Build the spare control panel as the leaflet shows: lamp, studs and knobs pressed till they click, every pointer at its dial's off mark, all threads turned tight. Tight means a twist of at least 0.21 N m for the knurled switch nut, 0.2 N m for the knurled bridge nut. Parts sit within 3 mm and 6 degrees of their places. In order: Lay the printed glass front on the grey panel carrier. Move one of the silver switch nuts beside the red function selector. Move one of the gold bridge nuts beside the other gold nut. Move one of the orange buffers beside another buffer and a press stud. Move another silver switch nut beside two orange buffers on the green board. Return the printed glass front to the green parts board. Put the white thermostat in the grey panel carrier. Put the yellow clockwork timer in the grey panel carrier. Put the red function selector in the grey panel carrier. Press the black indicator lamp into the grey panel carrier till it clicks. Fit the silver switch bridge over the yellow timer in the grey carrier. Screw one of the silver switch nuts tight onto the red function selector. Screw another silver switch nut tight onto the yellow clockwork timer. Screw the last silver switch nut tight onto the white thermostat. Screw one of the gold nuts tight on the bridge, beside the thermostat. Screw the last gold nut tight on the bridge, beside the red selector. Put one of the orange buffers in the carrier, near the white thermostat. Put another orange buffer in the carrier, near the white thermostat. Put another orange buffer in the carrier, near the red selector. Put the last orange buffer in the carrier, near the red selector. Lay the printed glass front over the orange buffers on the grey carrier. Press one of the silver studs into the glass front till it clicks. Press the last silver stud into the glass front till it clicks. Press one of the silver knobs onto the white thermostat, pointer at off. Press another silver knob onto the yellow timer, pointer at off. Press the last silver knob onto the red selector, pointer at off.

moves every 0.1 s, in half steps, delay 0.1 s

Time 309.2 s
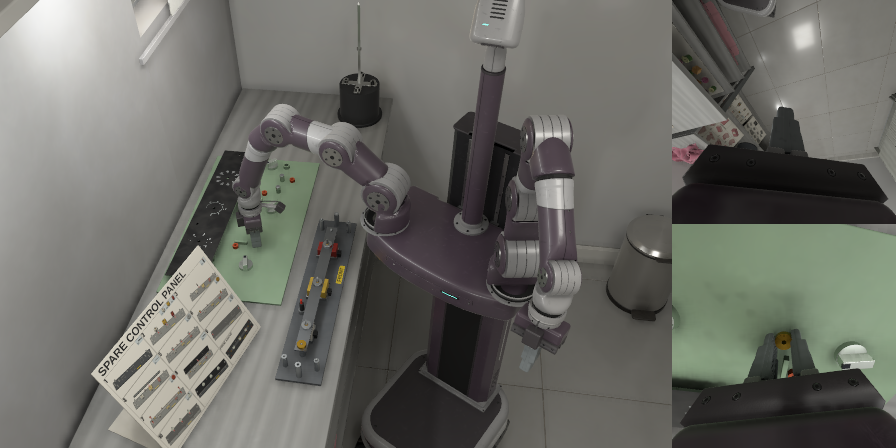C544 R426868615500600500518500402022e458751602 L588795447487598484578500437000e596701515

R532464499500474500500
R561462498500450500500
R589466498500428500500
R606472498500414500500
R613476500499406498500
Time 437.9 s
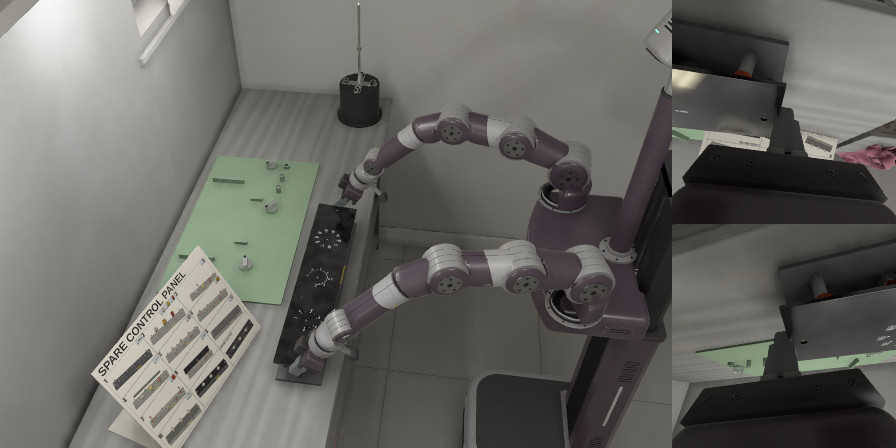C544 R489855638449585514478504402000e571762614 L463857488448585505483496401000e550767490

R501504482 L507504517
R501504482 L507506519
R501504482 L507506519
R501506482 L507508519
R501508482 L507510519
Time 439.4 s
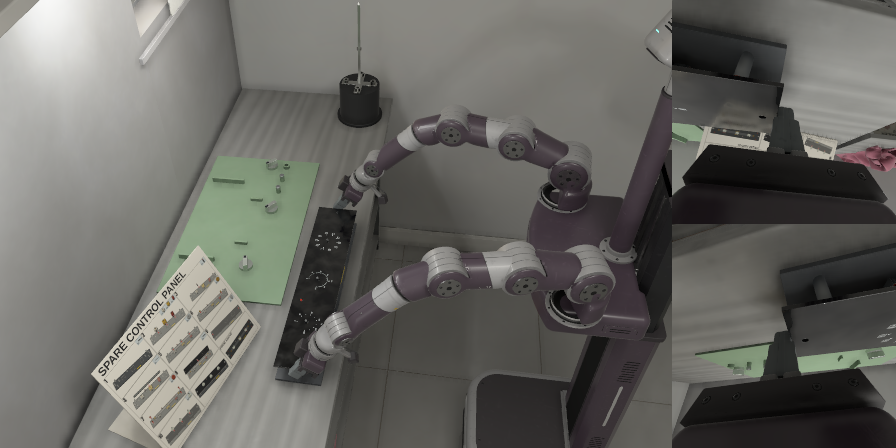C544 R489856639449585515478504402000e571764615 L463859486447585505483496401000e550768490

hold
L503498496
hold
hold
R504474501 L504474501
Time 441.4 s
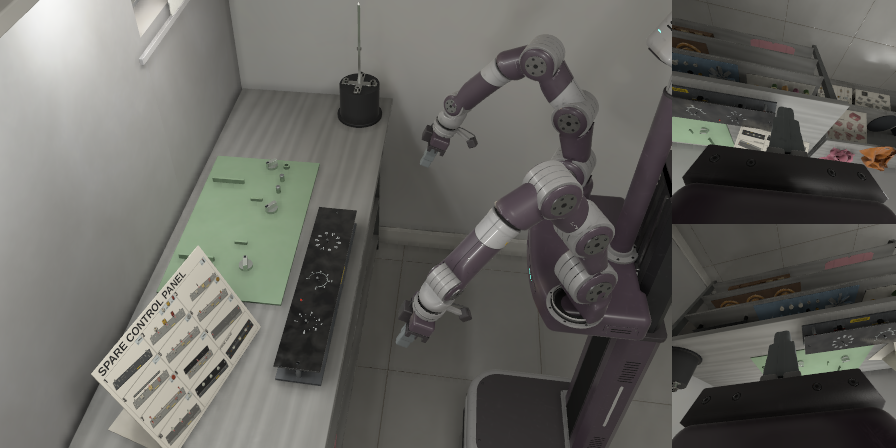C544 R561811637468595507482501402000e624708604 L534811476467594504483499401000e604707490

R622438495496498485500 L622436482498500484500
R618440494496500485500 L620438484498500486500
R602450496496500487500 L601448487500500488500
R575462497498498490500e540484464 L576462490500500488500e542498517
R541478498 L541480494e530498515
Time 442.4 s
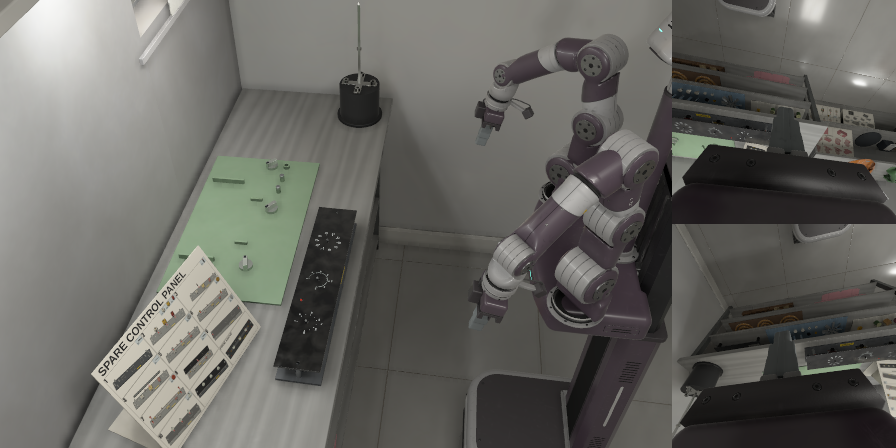C544 R593794635479598503484500401000e645702590 L565794472479598503483500401000e630702498

R500500502
hold
hold
hold
hold
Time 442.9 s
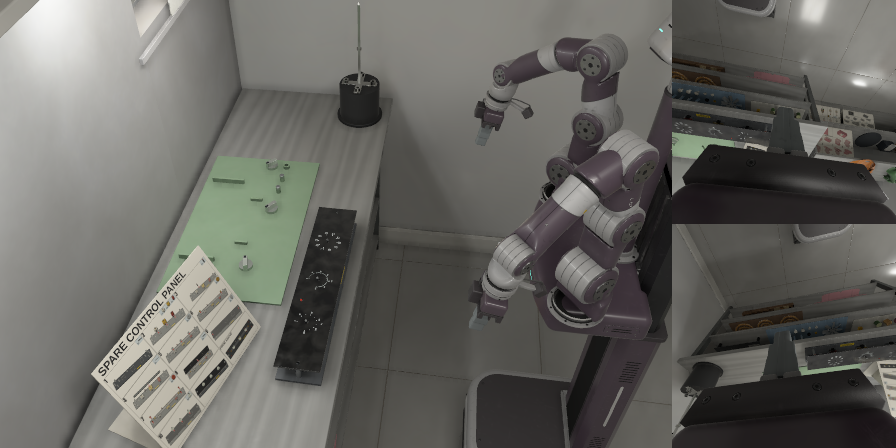C544 R592795635479598503484500401000e644702591 L565794472480598503483500401000e630702498

B504499503
B514497513
B529494526
B543491538
B553490547
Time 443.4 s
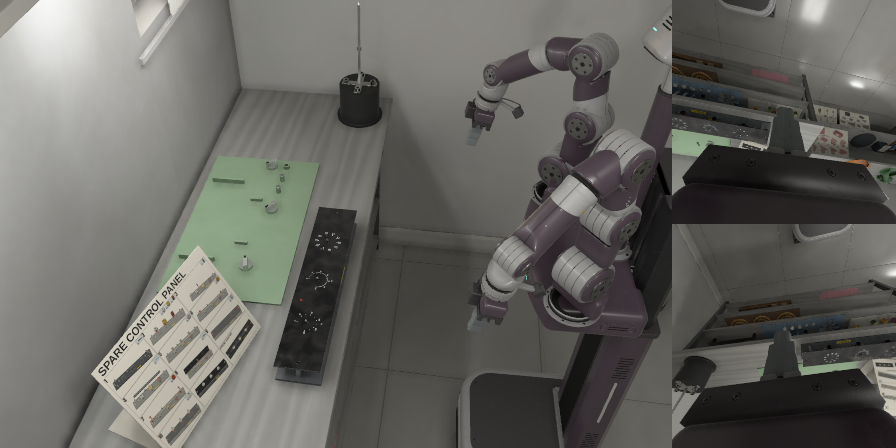C544 R578794635479598502491500400000e631702594 L562794470479598502490500400000e622702501

B558489552
B557489551
B551490546
B541492537
B528495526
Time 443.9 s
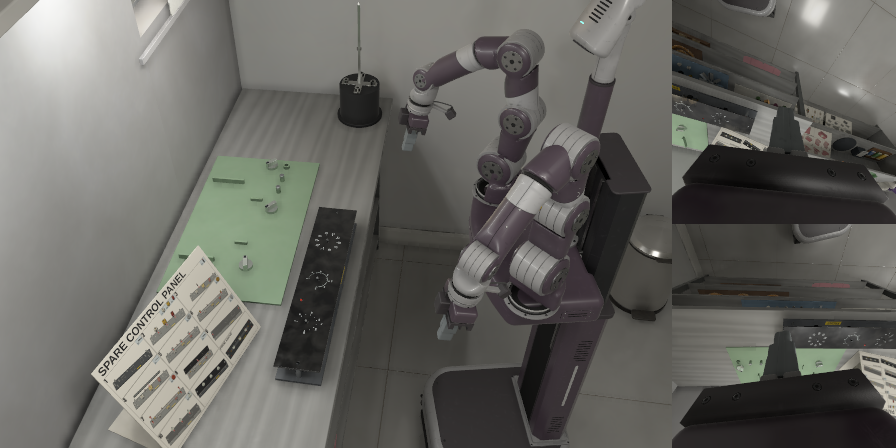C544 R534795630480598498508500400000e596702598 L546795465480598498507500400000e604702505

B514497513
B510496510
B518490519
B532483534
B544477546
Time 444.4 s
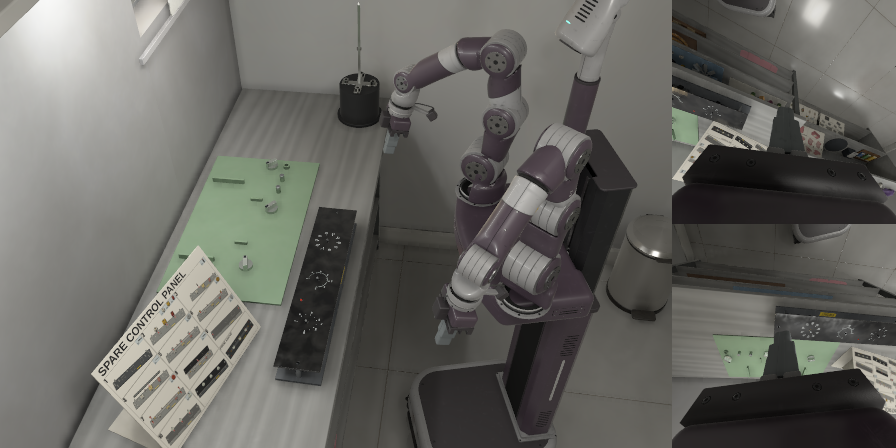C544 R522793626478598497515500401000e582702600 L546794463478598497514500401000e596702508

B551474553
B553474554
B549476551
B541479543
B529485531
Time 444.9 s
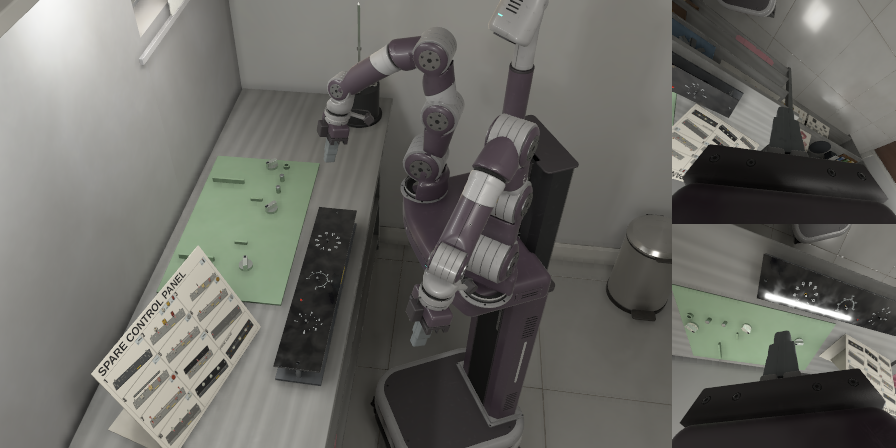C544 R479795619481598493533500405000e548702603 L533795462481598493532500405000e578702515

B515492516
hold
hold
hold
hold
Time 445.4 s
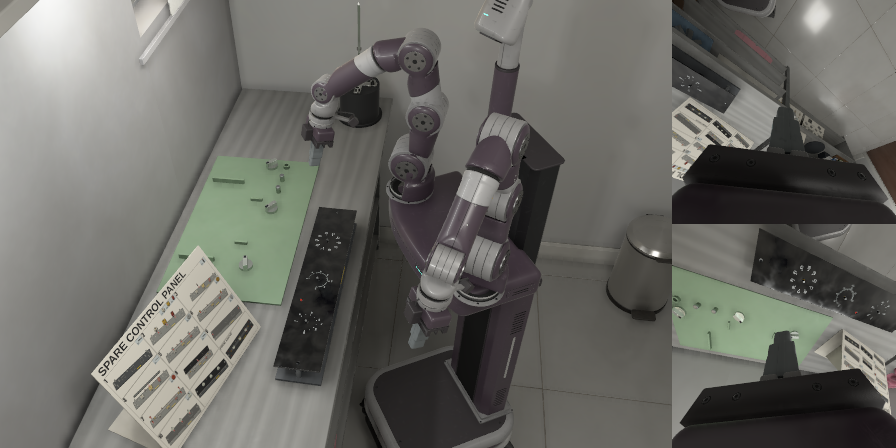C544 R476794616480598492535500406000e542702603 L533794461480598493535500406000e575702516

hold
hold
hold
hold
hold
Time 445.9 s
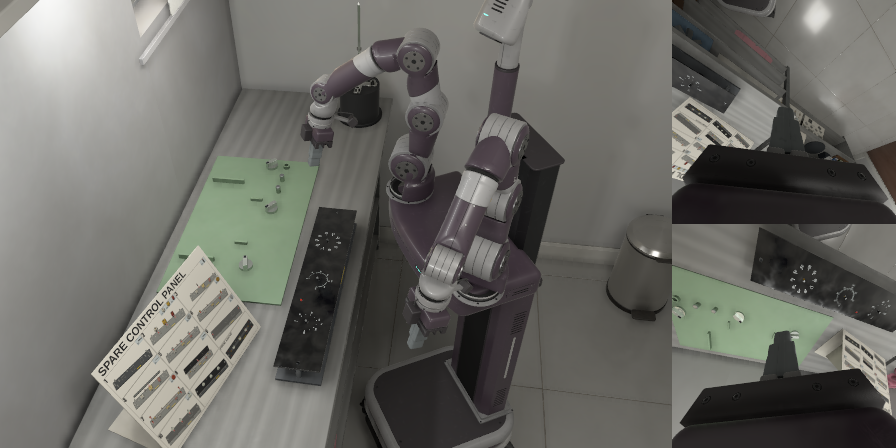C544 R475795616481598492535500406000e542702603 L532794461481598493535500406000e575702516

hold
R487522520500516497530
R472546544501534496500
R459566564502548494500
R453578575503556492500
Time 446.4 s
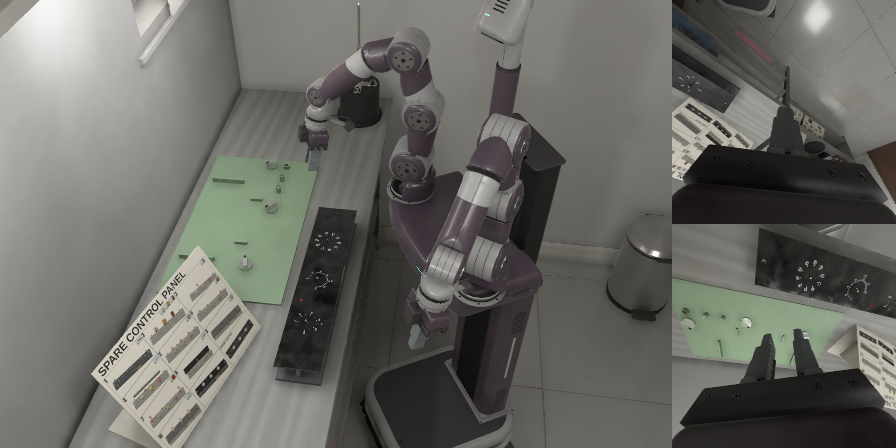C544 R470803624482598496516499401030e531704607 L533794461480598493535500406000e575702516

R452584579502562491500
R452584579501564493500
R452584579502562494500
R452582579502562494500
R453582578499562494500
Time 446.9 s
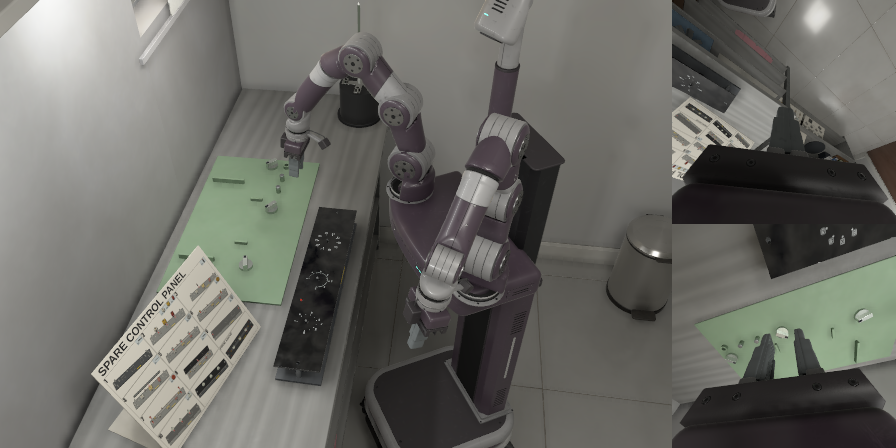C544 R457825644491600503461500408030e504716622 L532794462480598493535500406000e575702516

R452584577498562496500
R452584577498562496500
R452584577497562495500
R452582577495562496500
R454580573497560498500
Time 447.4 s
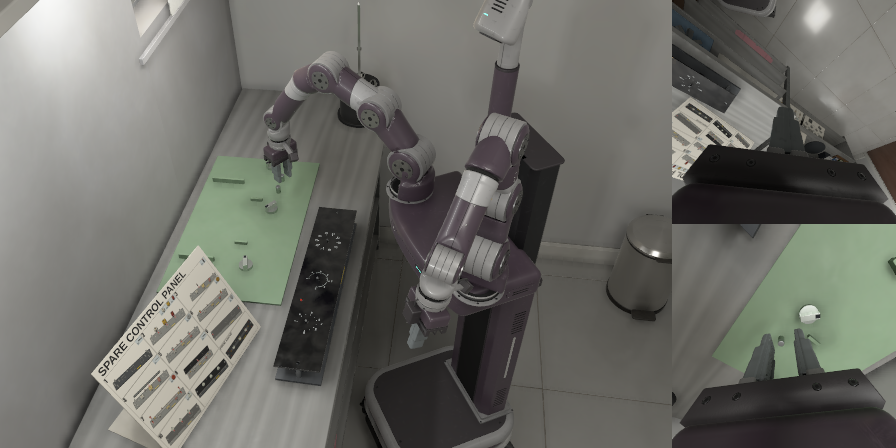C544 R444847664499600501418500442030e486739638 L532794462480598493535500406000e575702516

R465568557498546499500
R479552537500530500500
R489528517502516501500
hold
hold
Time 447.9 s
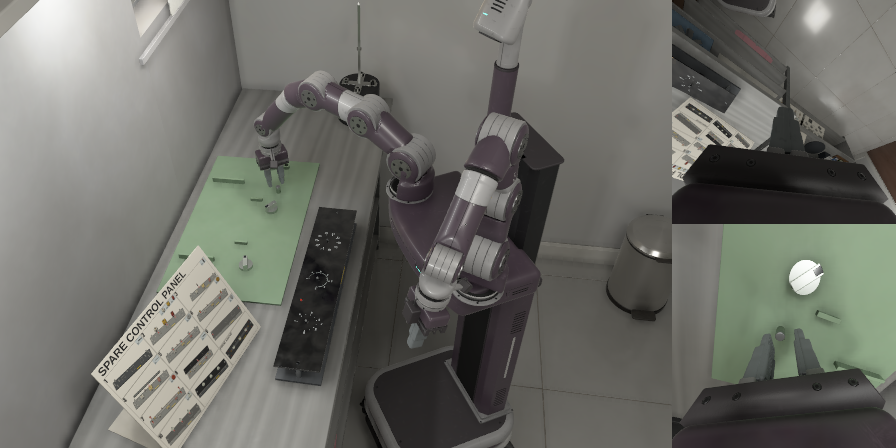C544 R438858673501600500407501464030e481754645 L532794462481598493535500406000e575702516

hold
hold
R506514505
R510528510499502502500
R510532510
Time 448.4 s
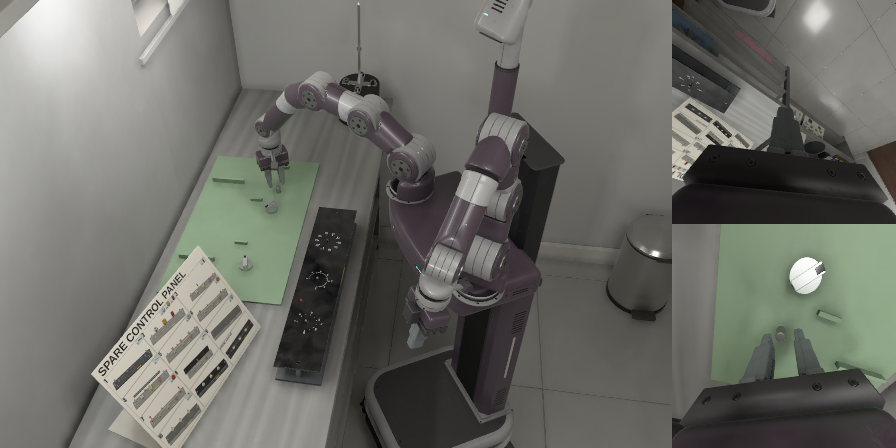C544 R439861674500600500407500464030e481756646 L532794462481598493535500406000e575702516

R506528505
R503516500
hold
hold
R501496498502500501470
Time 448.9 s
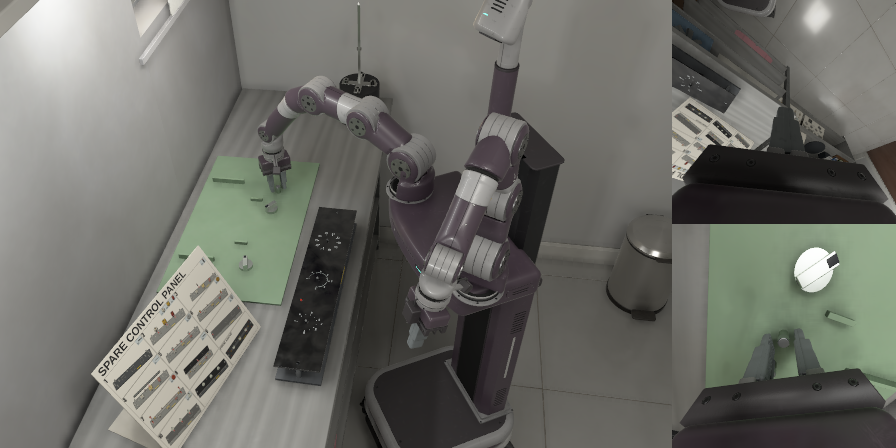C544 R440865674500600499406500465030e480759647 L532794462481598493535500406000e575702516

hold
hold
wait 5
R502496497
hold
hold
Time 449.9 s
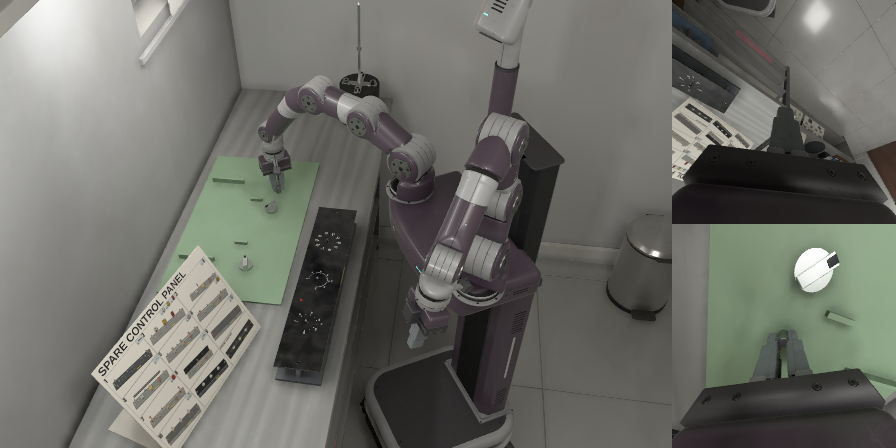C544 R440865674499600500406500465014e480758647 L532794462481598493535500406000e575702516

hold
R501478498
R502456494
R506440474
R511438445
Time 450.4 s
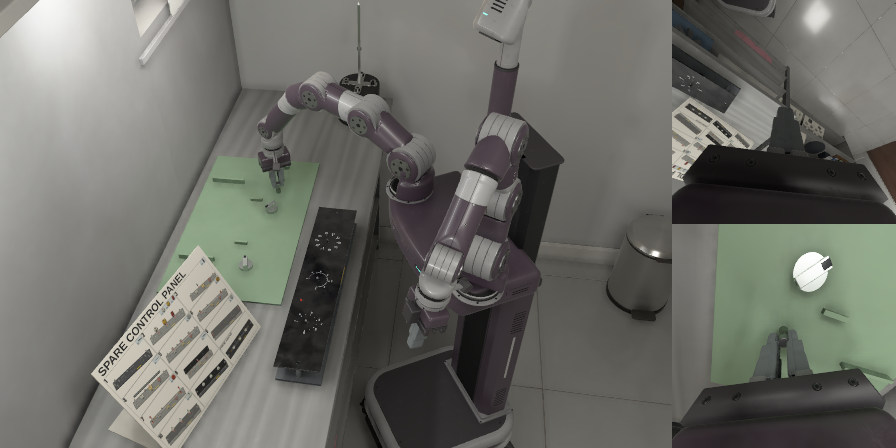C544 R440858672499600500406499465014e482752645 L532794462481598493535500406000e575702516

R515456410498502499500
R519478380498504499500
R520492365498504499500e491452431 Le500502500
R522494364498504499500
R523494365498504499500
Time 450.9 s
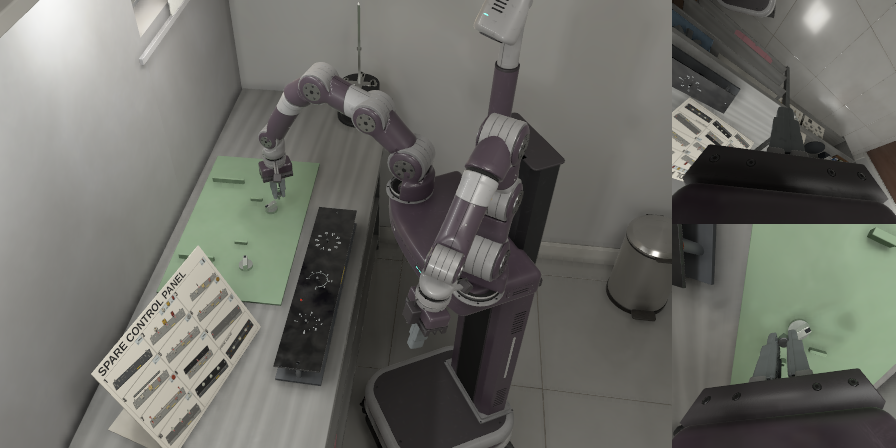C544 R444852643499600501405499468014e482738628 L532794462481598493535500406000e575702516

R523494365
R524494363498504499500
R522494364
R522494364497504500500
R522494364497504500500
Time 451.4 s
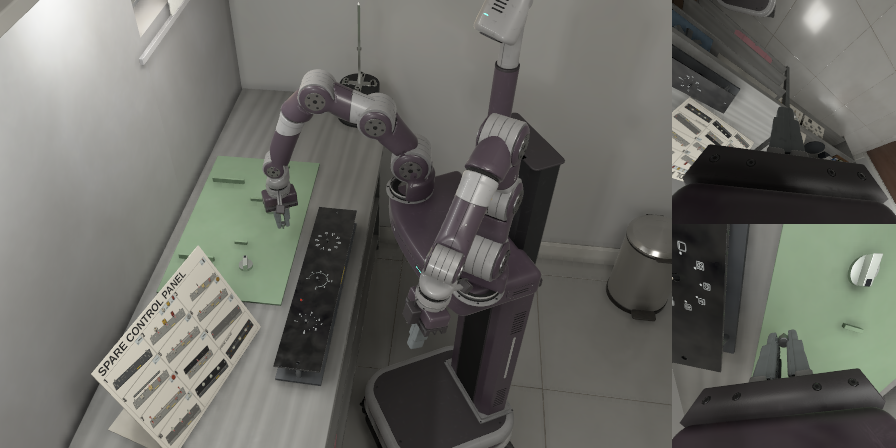C544 R449851608499600501404500471014e482732607 L532794461481598493535500406000e575702516

R523494365
R522494367498504499500
R522494367
R520494365497504500500
R520494365497504500500
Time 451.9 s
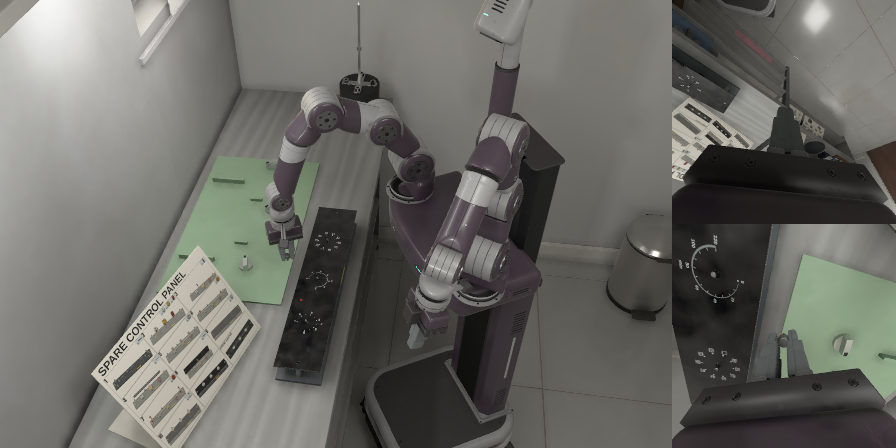C544 R455849574499600501403500474014e486731584 L532794461481598493535500406000e575702516

R522494367
R520494365497504500500
R520496365497504500500
R520494365497504500500
R522494367497504500500
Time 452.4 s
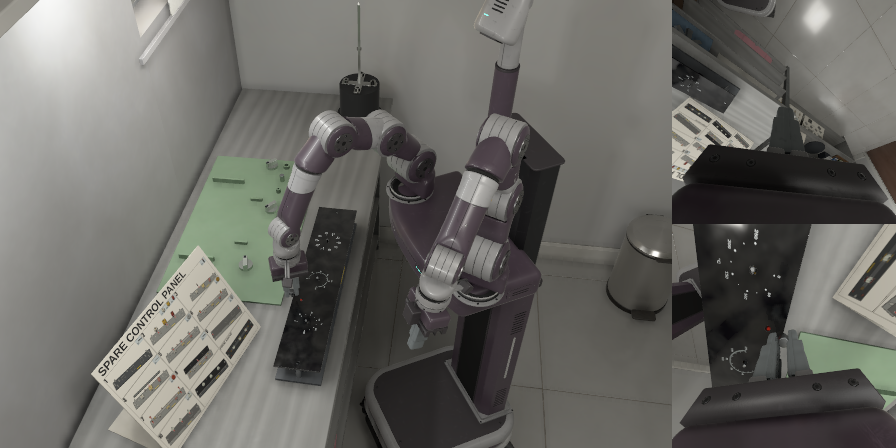C544 R460848539499600501403500477014e492735564 L532795461481598493535500406000e575702516

R522494367497504500500
R522496367
R520496365497504500500
R519496370
R515498394497504500500
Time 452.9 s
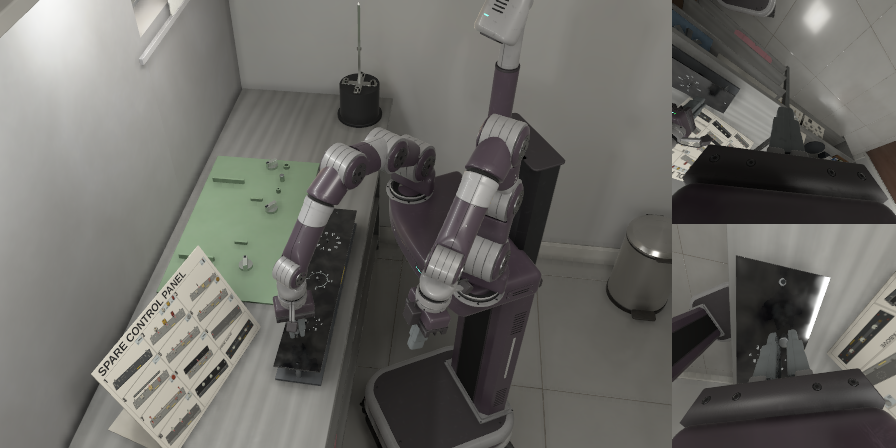C544 R465847504500600501402500480014e498746547 L532795461481598493535500406000e575702516

R511502425
R508504461
hold
hold
R500498503
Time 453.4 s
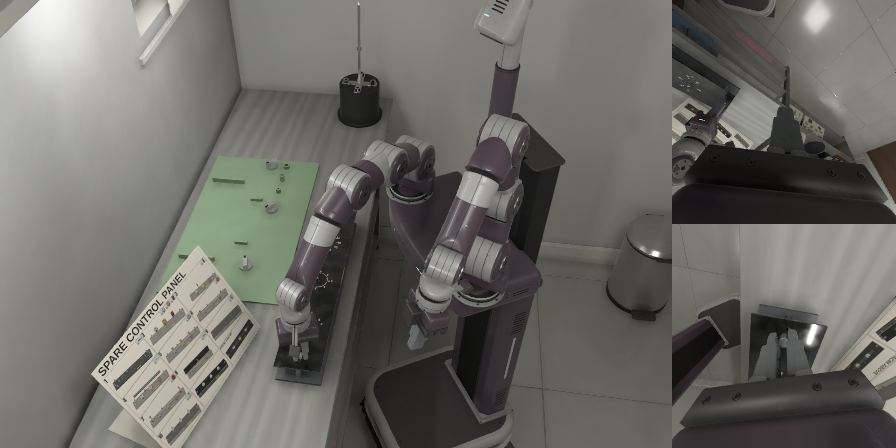C544 R467848494500600500402499481014e500752542 L532795461481598493535500406000e575702516

hold
hold
hold
hold
hold
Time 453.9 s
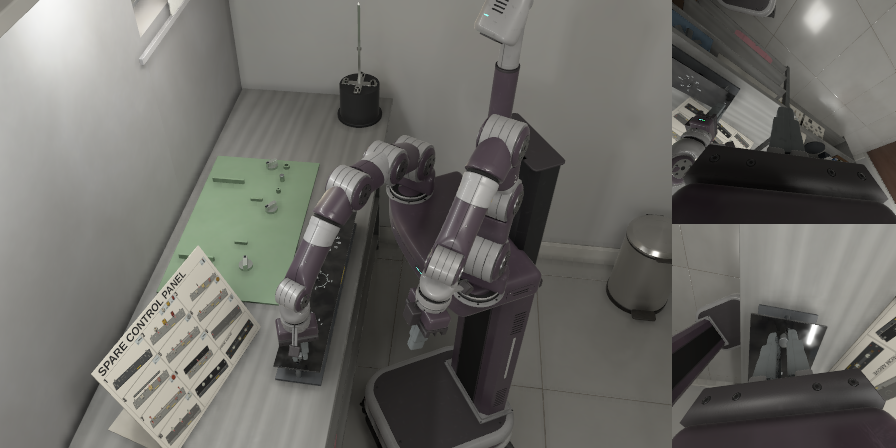C544 R467848494500600500402499481014e500752542 L532795461481598493535500406000e575702516

R500498503
R496500502
R492500501
R490500503
R493502502
R499506502
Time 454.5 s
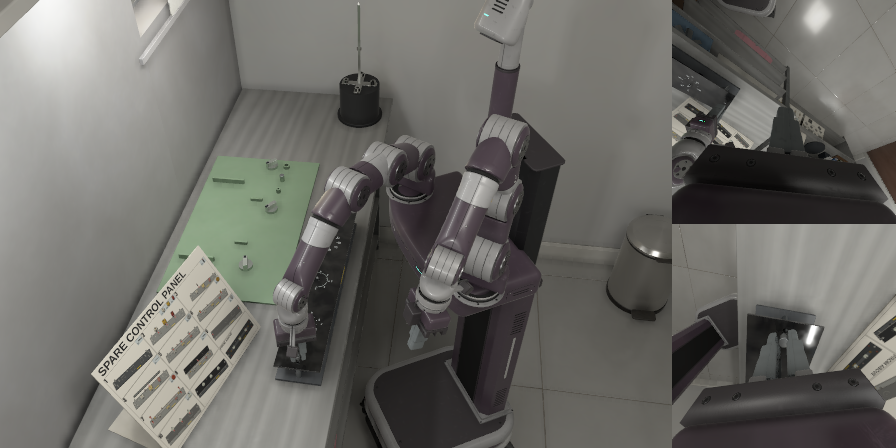C544 R465848494500600500402500481014e499754542 L532795461481598493535500406000e575702516

R502508501
R502508501
R500508503
R500508503
R500508503
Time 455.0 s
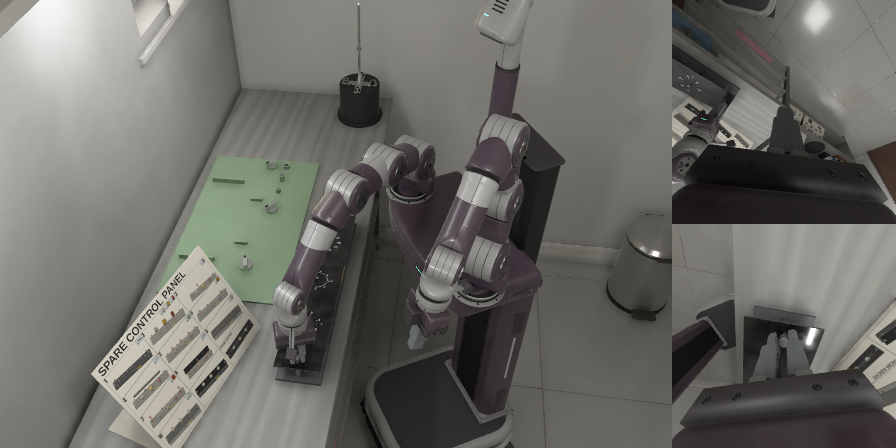C544 R465851494500600500402500481014e498756542 L532795461481598493535500406000e575702516

R500506503
R502504501
hold
R504500501
R505498504
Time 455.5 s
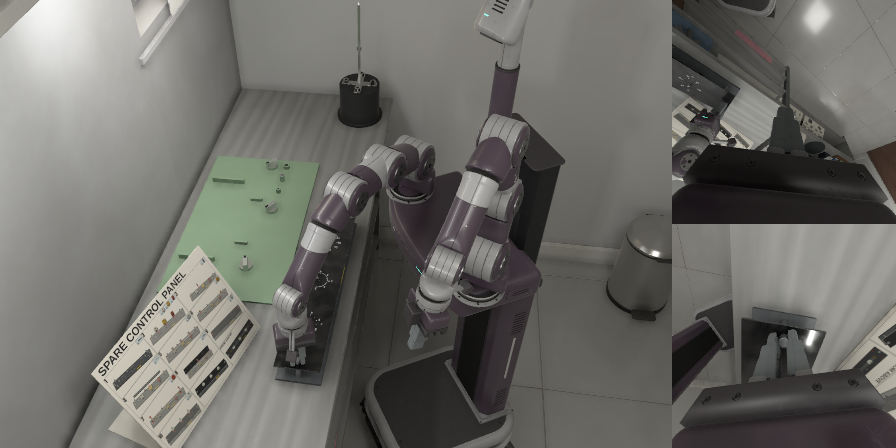C544 R465852493500600500402499481014e498757542 L532795461481598493535500406000e575702516

R502498507
R498500506
R498500503
R498500499
R501500498
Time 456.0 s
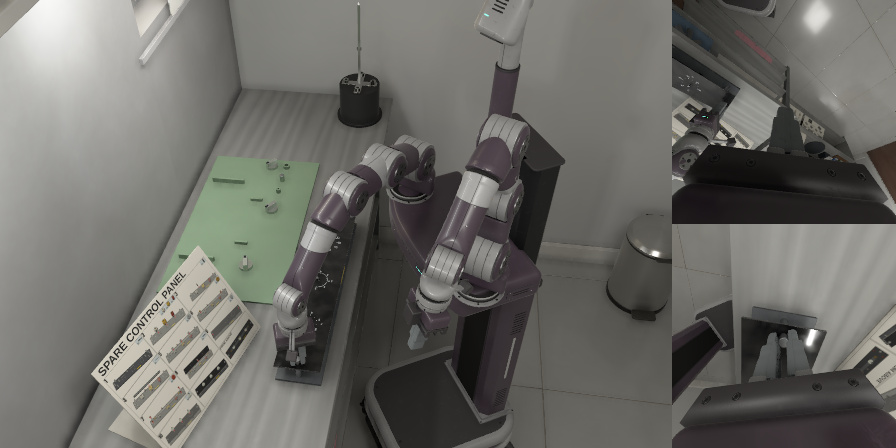C544 R465853494500600500402500481014e498757542 L532795461481598493535500406000e575702516

R504500501
R503504502
R502508504
R500506503
R500504503
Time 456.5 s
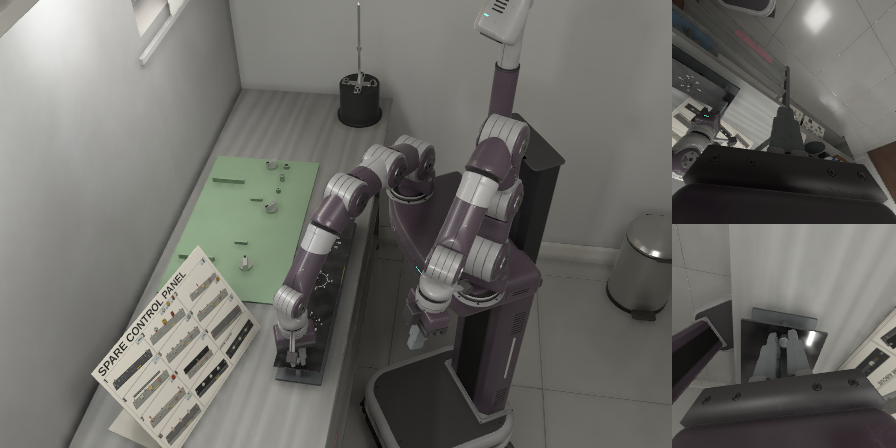C544 R465854494500600500402500481014e498758541 L532795461481598493535500406000e575702516

hold
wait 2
R502502501
hold
hold
R502506504
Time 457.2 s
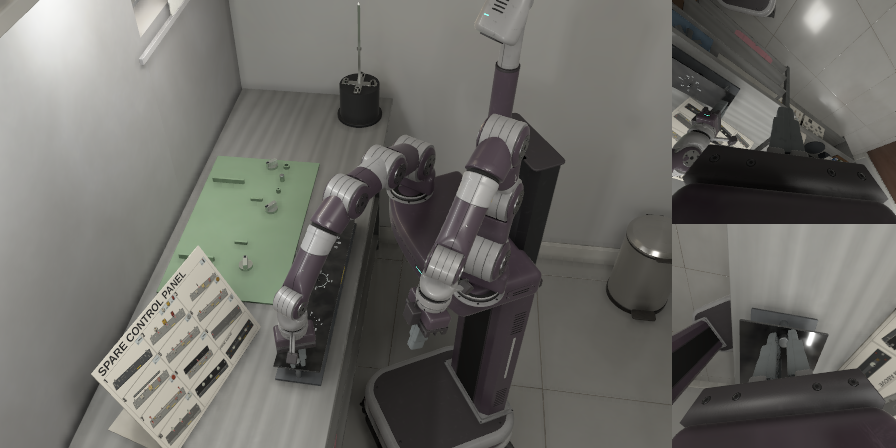C544 R465854494499600500402499481014e498758541 L532795461481598493535500406000e575702516

R502508504
R502512504
R502514504
R502518504
R503520502
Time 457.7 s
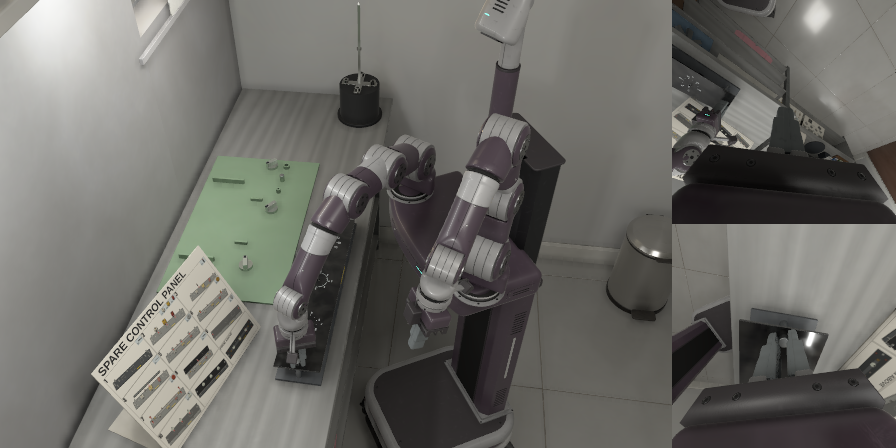C544 R465855494499600499402499482014e498758541 L533794461480598493535500406000e575702516

hold
R500500500500500500500
R500500500501500498500
hold
hold
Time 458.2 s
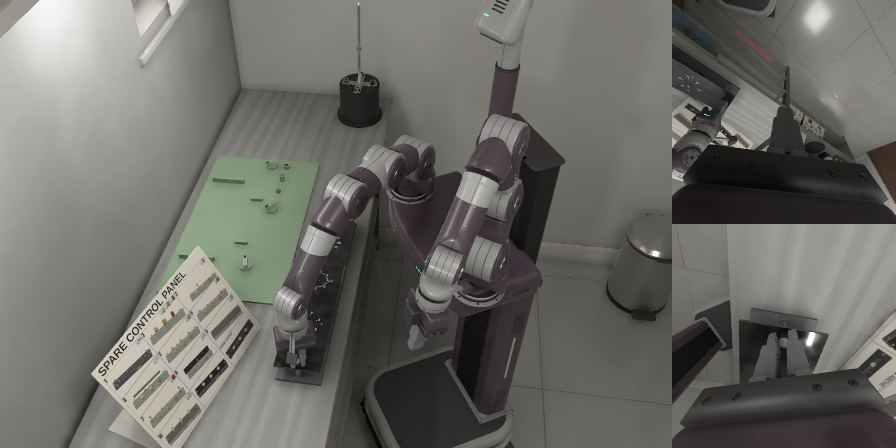C544 R465855494500600500402500482014e498759541 L532795461481598493535500406000e575702516

hold
hold
R502498501
hold
hold
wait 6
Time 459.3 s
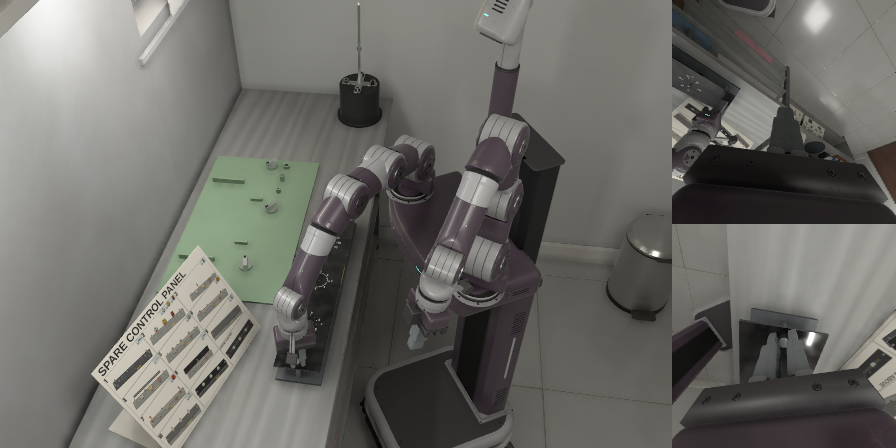C544 R465855494500600500402500482014e498758541 L532795461481598493535500406000e575702516

R502498501500500500514
hold
hold
hold
R501494506
R502484504
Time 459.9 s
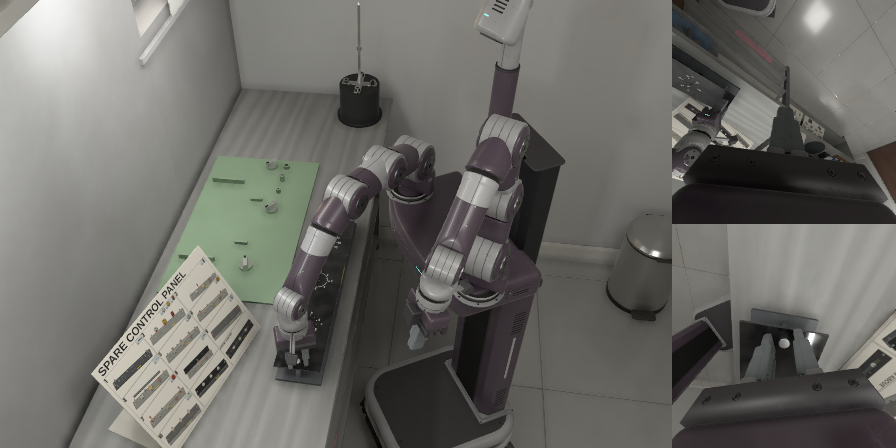C544 R465854494500600500402500482028e498758541 L532795461481598493535500406000e575702516

R499478520
R496476553500496500500
R492482591500494500500
R488492618500494500500
R486500632501494498500
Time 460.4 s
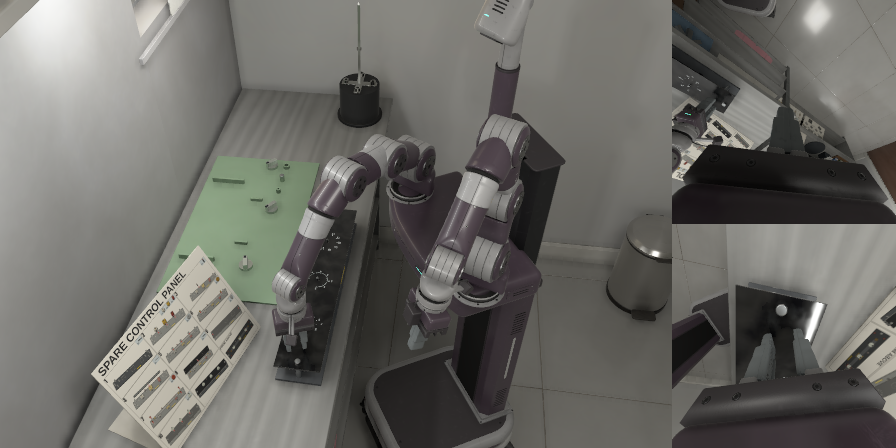C544 R463850510499600499402499479028e496746550 L532795461481598493535500406000e575702516

R487502638501494498500
R488502637501492498500
R488502637501492498500
R488502637501494498500
R488502637503494500500
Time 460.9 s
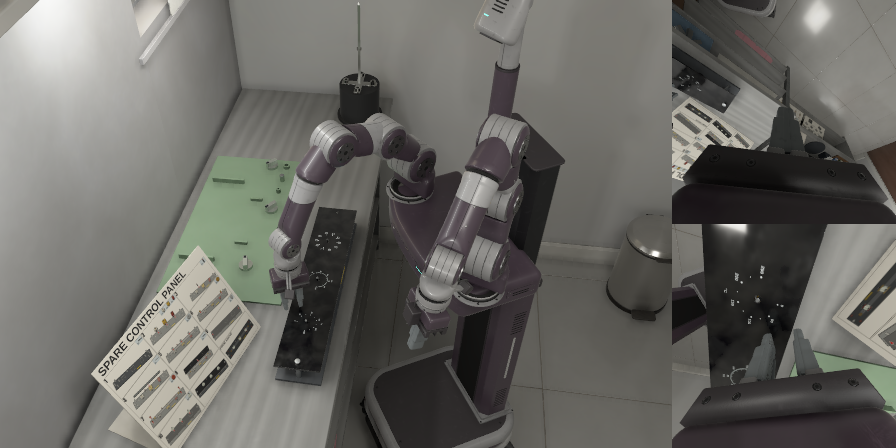C544 R459851544500600499404500473028e490736568 L532795461481598493535500406000e575702516

R487504635503492500500
R487504635503492500500
R487504635500494500500
R487502635500494500500
R488504637503494500500
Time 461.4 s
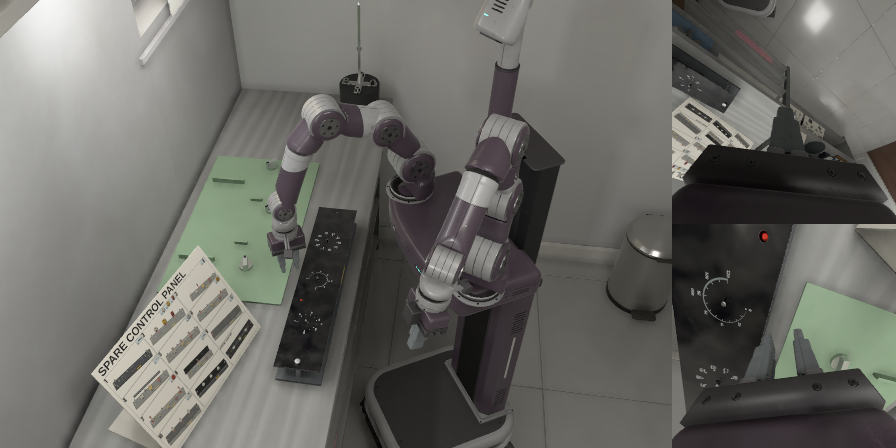C544 R455852579500600498406499467028e485733588 L532795461481598493535500406000e575702516

R487504638503492500500
R487504635503492500500
R485504634502494501500
R485504634502494501500
R486502637503492500500
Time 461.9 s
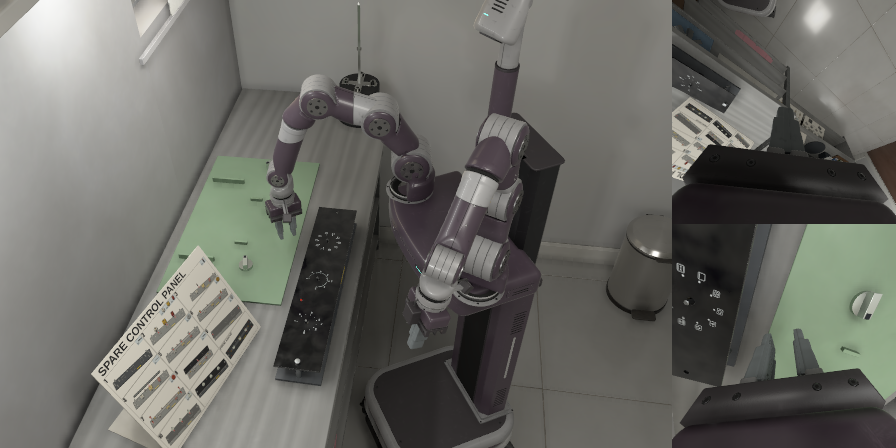C544 R451854614500600498408499461028e482734611 L532794461480598493535500406000e575702516

R487502635503492500500
R487504635503494500500
R487504635503494500500
R487504635503494500500
R486502637502492501500
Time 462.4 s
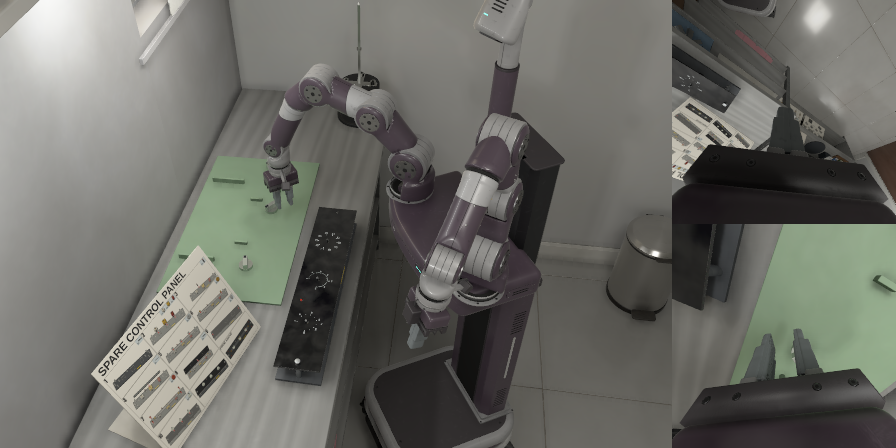C544 R447855649500600499411500455028e483740632 L532794462480598493535500406000e575702516

R485504634502492501500
R485504634504494501500
R485504634504494501500
R487506622502494501500
R490512592502496501500
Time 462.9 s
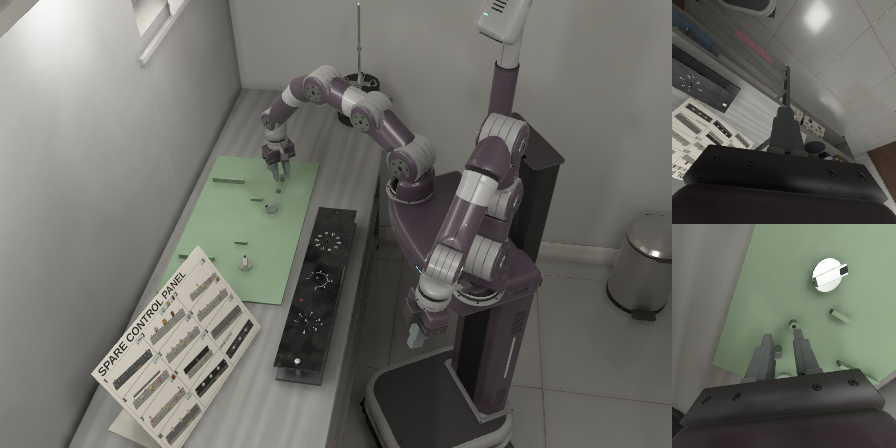C544 R443856682500600499413499450028e484754650 L532794462480598493535500406000e575702516

R495514557
R500508526503498500500
hold
hold
R501498498502500501500
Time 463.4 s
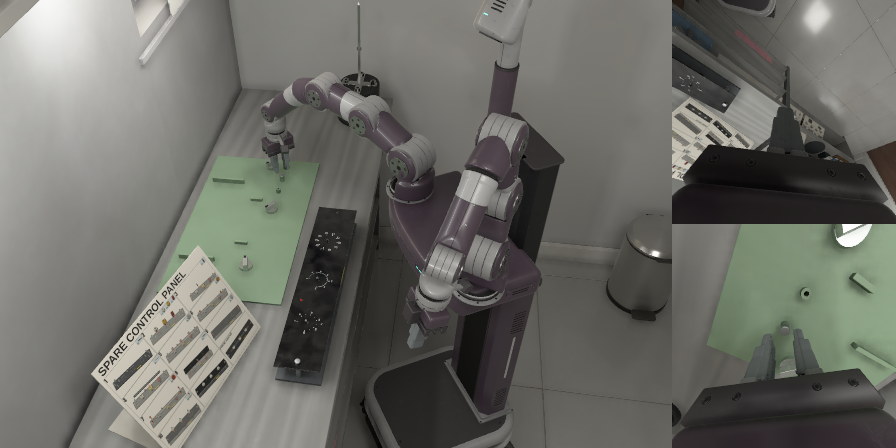C544 R442858690500600499414500449028e485760654 L532794462481598493535500406000e575702516

hold
hold
R501512496
R499526492
R501532493
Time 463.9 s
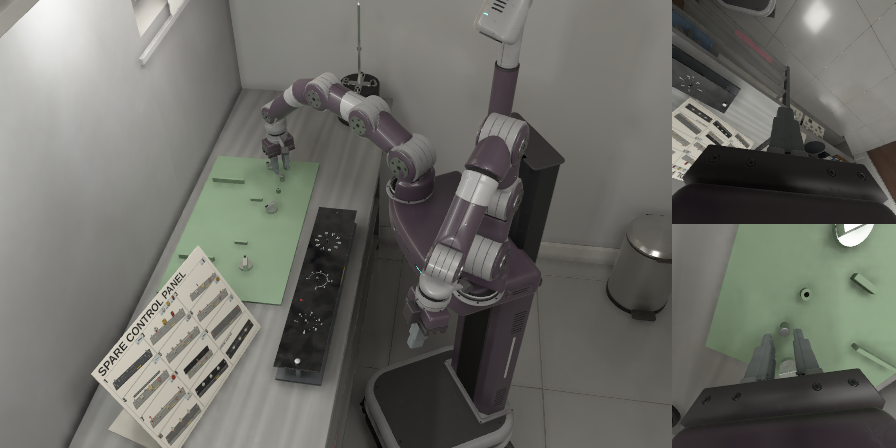C544 R442861689500600500414500449028e484762654 L532794462481598493535500406000e575702516

R501526496
R502514497
R501502498502500501500
hold
R501498498500500500472
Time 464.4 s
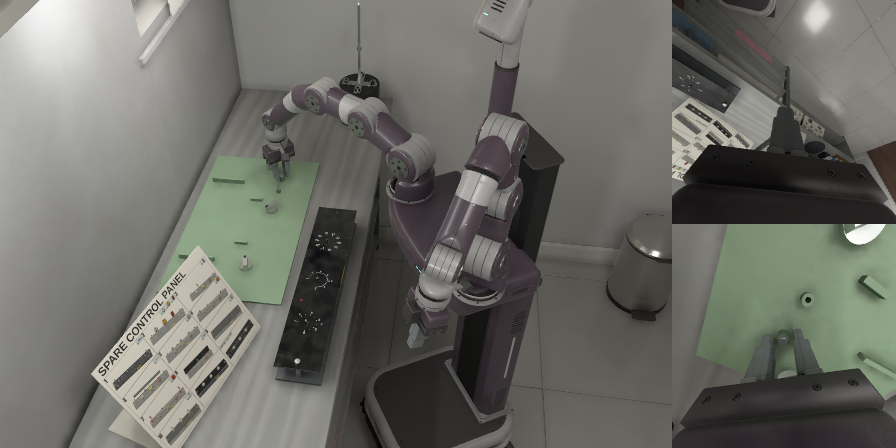C544 R442865689500600500414500449028e483764654 L532794462481598493535500406000e575702516

hold
R501498498
hold
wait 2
R501478498
R505458494502496501500
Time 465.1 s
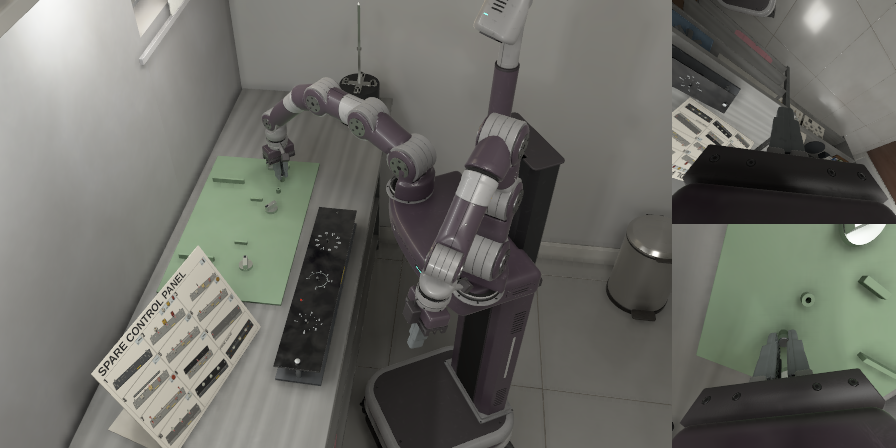C544 R442865689500600500414500449014e484763654 L532794462481598493535500406000e575702516

R520450475502476501500
R543458450498452499500
R560468428498428499500
R571476414498412499500
R576480407498406499500
